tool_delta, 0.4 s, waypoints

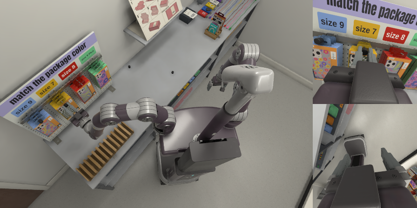R 447 1220 689, 0 100 0, 99 0 11, 94. L -483 1038 454, -76 -20 62, 63 0 77, 18. Base. Camera 1435, 2 91 42, 100 -2 0

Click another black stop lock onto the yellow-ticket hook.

R500500500 L496501524500500500482 B500500500
